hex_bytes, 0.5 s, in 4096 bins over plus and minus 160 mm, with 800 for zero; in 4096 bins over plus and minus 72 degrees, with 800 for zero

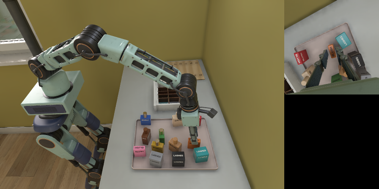R 158 685 492, 17 98 -4, -22 0 -98, 30. Base. Camera 1589, -6 65 76, 100 10 0

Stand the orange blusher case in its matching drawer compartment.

7DD8008A2800800800C8D800800800
